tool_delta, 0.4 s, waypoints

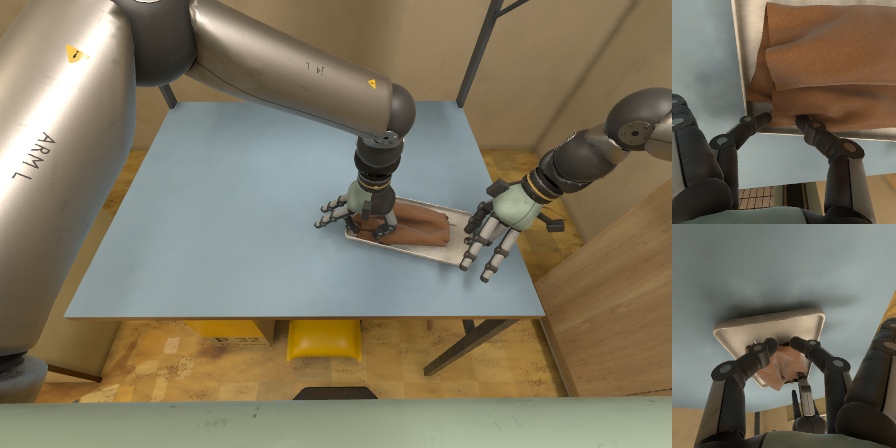R 278 526 342, -39 92 1, -29 -11 -95, 12, tips 0 -16 145, 23 102 129, 0 14 147, -23 101 131. L 65 553 368, -1 100 -5, 96 0 -28, 27, tips 0 23 144, 23 -103 129, 0 -22 147, -23 -102 129. Base. Camera 575, 0 82 57, 100 0 0

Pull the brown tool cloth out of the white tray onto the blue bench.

R500500500500500500501t500500499i500500500m500500500r500502498 L500500503499499500495t500497501i500501501m500504500r500500500 B500500500
